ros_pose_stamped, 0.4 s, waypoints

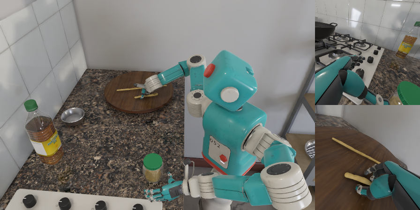R 61 -495 50, 30 -27 -91, -67 -74 0, 15, tips 10 13 82, 10 48 82, 4 29 49, -6 26 44, -14 25 40. L 344 -34 110, 4 -90 -44, -100 -4 0, 63, tips 10 16 77, 14 -78 77, 3 -79 78, -9 -79 75, -18 -76 62. Camera 610 297 748, -50 -61 -62, -77 64 -1
right_pose: {position: {x: 0.0609, y: -0.4954, z: 0.0500}, orientation: {x: 0.913, y: -0.352, z: 0.193, w: 0.075}}
right_gripper: {position: 0.0151}
right_thumb: {thumb_x: 0.0097, thumb_y: 0.0133, thumb_z: 0.0821}
right_index: {index_x: 0.0103, index_y: 0.0480, index_z: 0.0825}
right_middle: {middle_x: 0.0038, middle_y: 0.0286, middle_z: 0.0492}
right_ring: {ring_x: -0.0064, ring_y: 0.0264, ring_z: 0.0437}
right_little: {little_x: -0.0143, little_y: 0.0255, little_z: 0.0398}
left_pose: {position: {x: 0.3441, y: -0.0339, z: 0.1102}, orientation: {x: 0.612, y: -0.587, z: 0.382, w: 0.367}}
left_gripper: {position: 0.0634}
left_thumb: {thumb_x: 0.0098, thumb_y: 0.0164, thumb_z: 0.0768}
left_index: {index_x: 0.0143, index_y: -0.0781, index_z: 0.0767}
left_middle: {middle_x: 0.0026, middle_y: -0.0791, middle_z: 0.0775}
left_ring: {ring_x: -0.0086, ring_y: -0.0790, ring_z: 0.0752}
left_little: {little_x: -0.0181, little_y: -0.0755, little_z: 0.0625}

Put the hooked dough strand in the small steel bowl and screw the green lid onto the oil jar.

right_pose: {position: {x: 0.0608, y: -0.4952, z: 0.0500}, orientation: {x: 0.913, y: -0.352, z: 0.193, w: 0.076}}
right_gripper: {position: 0.0048}
right_thumb: {thumb_x: 0.0098, thumb_y: 0.0215, thumb_z: 0.0822}
right_index: {index_x: 0.0103, index_y: 0.0415, index_z: 0.0826}
right_ring: {ring_x: -0.0064, ring_y: 0.0264, ring_z: 0.0442}
right_little: {little_x: -0.0142, little_y: 0.0255, little_z: 0.0398}
left_pose: {position: {x: 0.3441, y: -0.0337, z: 0.1101}, orientation: {x: 0.612, y: -0.587, z: 0.382, w: 0.367}}
left_middle: {middle_x: 0.0027, middle_y: -0.0790, middle_z: 0.0780}
left_ring: {ring_x: -0.0087, ring_y: -0.0791, ring_z: 0.0751}
left_little: {little_x: -0.0183, little_y: -0.0769, little_z: 0.0610}
